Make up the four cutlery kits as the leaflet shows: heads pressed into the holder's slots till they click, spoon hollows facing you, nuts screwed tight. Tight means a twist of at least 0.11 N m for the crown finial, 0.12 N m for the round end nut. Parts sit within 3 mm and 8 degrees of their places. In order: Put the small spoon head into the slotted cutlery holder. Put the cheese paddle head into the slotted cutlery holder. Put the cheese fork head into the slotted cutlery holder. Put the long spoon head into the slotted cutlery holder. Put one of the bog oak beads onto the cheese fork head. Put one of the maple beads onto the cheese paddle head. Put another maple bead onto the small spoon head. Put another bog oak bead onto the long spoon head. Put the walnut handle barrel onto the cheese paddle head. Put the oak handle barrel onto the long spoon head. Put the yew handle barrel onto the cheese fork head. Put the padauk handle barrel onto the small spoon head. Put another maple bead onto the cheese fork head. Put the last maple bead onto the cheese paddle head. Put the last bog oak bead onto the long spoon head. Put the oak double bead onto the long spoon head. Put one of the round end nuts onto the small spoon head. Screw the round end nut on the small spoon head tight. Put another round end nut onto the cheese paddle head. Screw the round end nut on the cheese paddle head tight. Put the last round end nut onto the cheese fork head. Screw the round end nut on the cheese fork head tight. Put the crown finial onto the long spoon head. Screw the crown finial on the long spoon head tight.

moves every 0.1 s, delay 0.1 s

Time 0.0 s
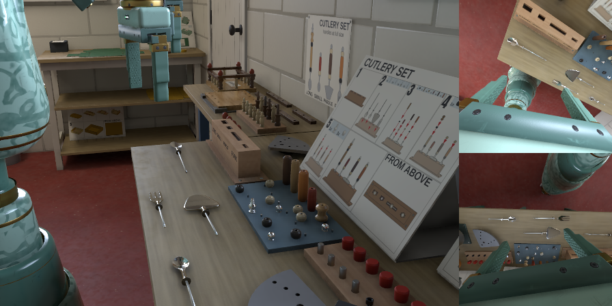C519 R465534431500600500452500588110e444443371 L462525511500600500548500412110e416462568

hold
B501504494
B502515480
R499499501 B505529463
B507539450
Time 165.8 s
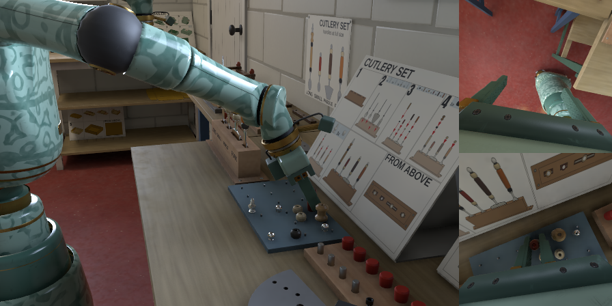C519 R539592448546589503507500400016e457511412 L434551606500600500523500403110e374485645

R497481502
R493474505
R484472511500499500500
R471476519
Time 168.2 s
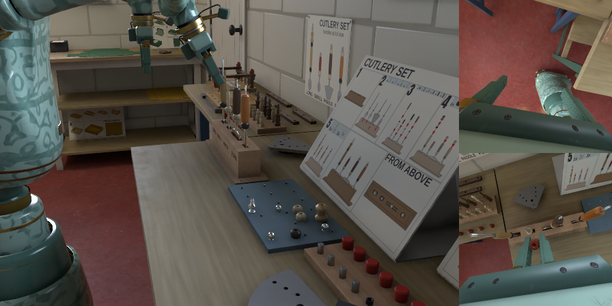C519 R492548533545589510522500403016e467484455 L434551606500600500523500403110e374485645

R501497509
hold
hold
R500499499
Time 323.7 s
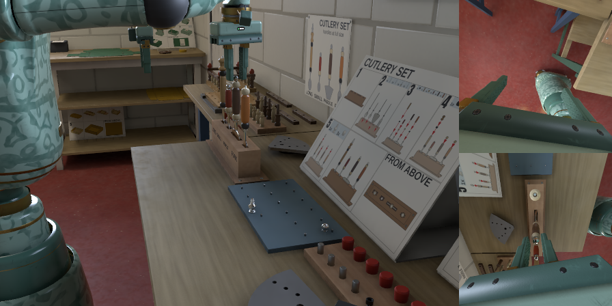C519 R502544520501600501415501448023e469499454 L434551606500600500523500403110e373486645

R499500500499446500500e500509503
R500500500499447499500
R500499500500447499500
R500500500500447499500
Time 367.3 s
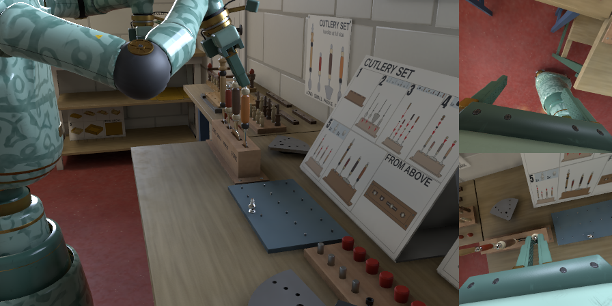C519 R506543500542590511524501403011e463524431 L434551606500600500523500403110e374504647

R500502500
R499502500
R499499500
hold
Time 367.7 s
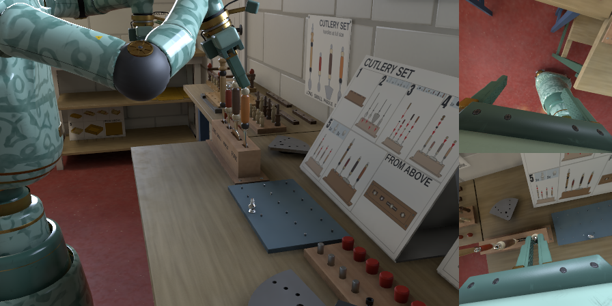C519 R506544500542590511524501403011e463525431 L434551606500600500523500403110e374504647

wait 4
R500500500
R501499500
R501499500
R501500500
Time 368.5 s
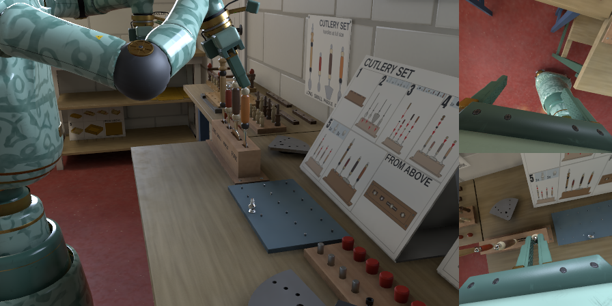C519 R506544500542590511524501403011e463524431 L434551606500600500523500403110e374504647

R500501500499500502500
R500501500499500505500
R500501500498500510500
R500501500496500515500
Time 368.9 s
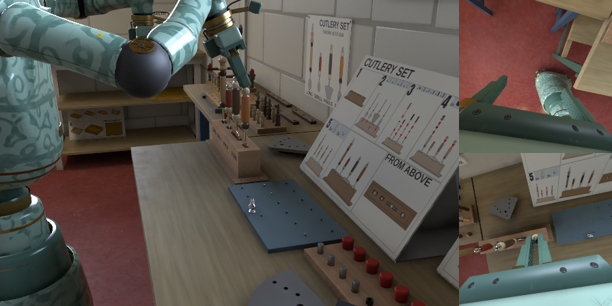C519 R507544500539592510524501403011e463523432 L434551606500600500523500403110e374504647

R500501500496500517500
R500501500496500517500
R499502500496500517500
R500500499497500514500
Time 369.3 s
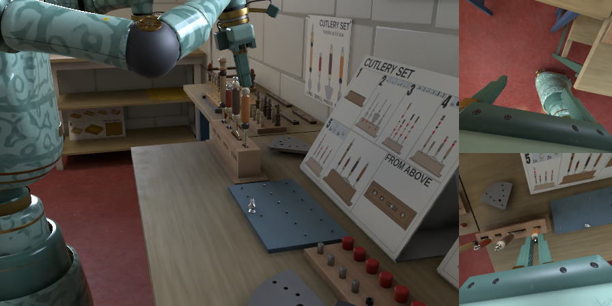C519 R507545500515599504524500403011e467516437 L434551606500600500523500403110e374504647

R499499499499500508500
R499499500500501503500
hold
hold
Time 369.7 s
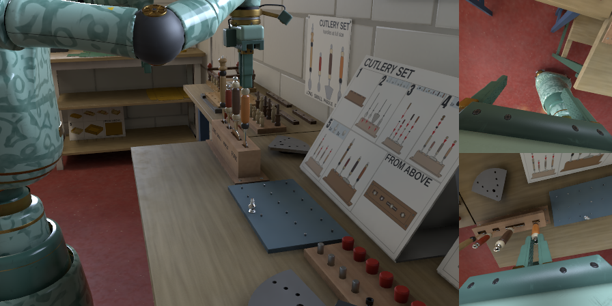C519 R507545500501600501523501403011e468512441 L434551606500600500523500403110e374504647

hold
hold
R499499500500511500500
R499500500500532500500
R499501500500547501500
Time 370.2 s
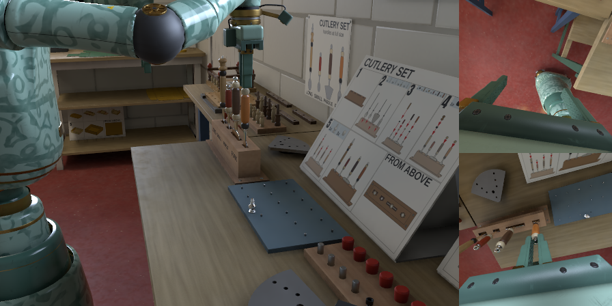C519 R507545500501600501516501401011e468511441 L434551606500600500523500403110e374504647

R500502499501551501500
R500502499501551500500
R500502499500551501500
R500502500500551501500
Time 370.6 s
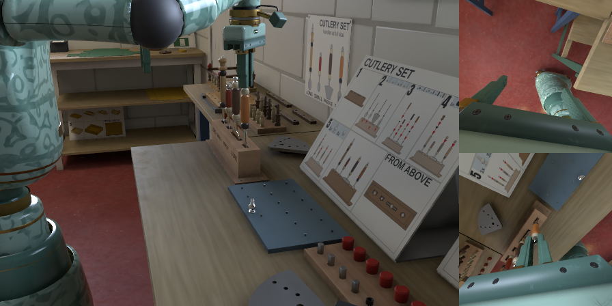C519 R506545500501600501445501417011e468505439 L434551606500600500523500403110e374504647

R499501500500551500500
R499501500501551500500
R499501500501550501500
R500501499500551501500
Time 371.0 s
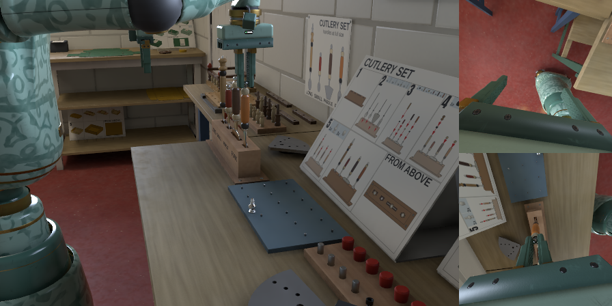C519 R506545500501600501402502481011e468498438 L434551606500600500523500403110e374504647

R500501500500551501500
R499501500501551501500
R499501500501551501500
R499500500500551501500
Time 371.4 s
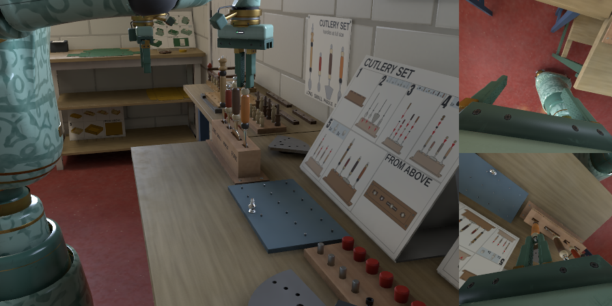C519 R506545500501600501417501556011e467492437 L434551606500600500523500403110e374504647

R499500500500551501500
R499501500500551501500
R499501500500551500500
R500500500501551500500
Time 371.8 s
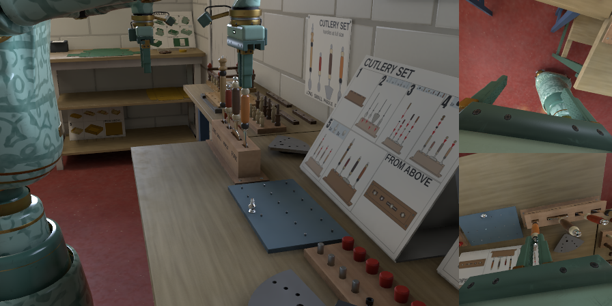C519 R506545500501600500481500598011e466486438 L434551606500600500523500403110e374504647

R500501500501551501500
R500501500500551501500
R499501500500551500500
R499500500500539500500
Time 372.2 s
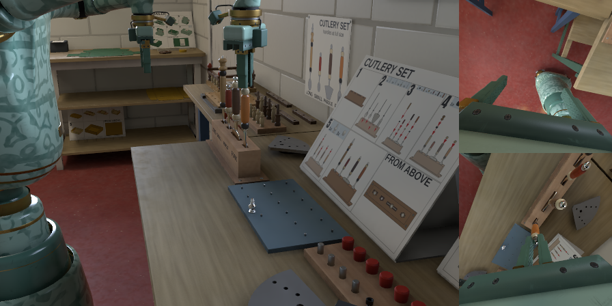C519 R506545500501600501556499583011e465480440 L434551606500600500523500403110e374504647

R499500499500518500500
hold
hold
R500499500
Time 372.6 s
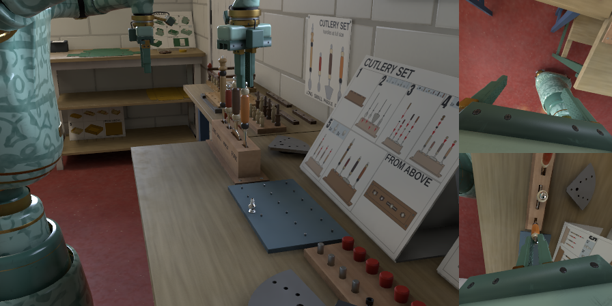C519 R506545500502600501582498558011e465478440 L434551606500600500523500403110e374504647

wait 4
R499498500
R499497500
hold
hold
hold
R499499500
hold
hold
hold
R499498500500497500512
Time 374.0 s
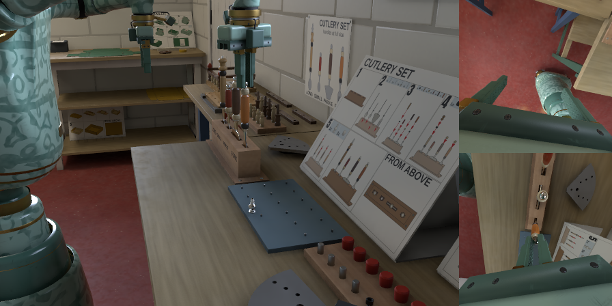C519 R506545500501600501581499558011e465478440 L434551606500600500523500403110e374504647

R500497500500491500500
R500497499500474500500
R499500499500456500500
R500500499500448500500
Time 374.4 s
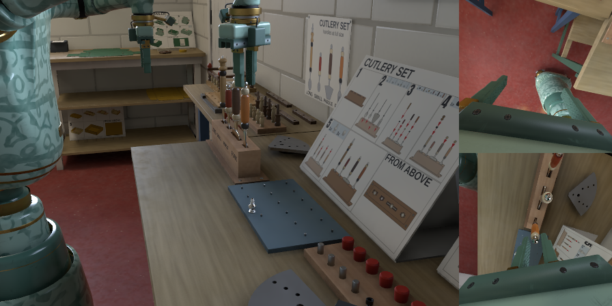C519 R506544500501600501568499573023e465479440 L434551606500600500523500403110e374504647

R500500499500447500500
R499500500500446499500
R499500500500446499500
R500499500499446499500
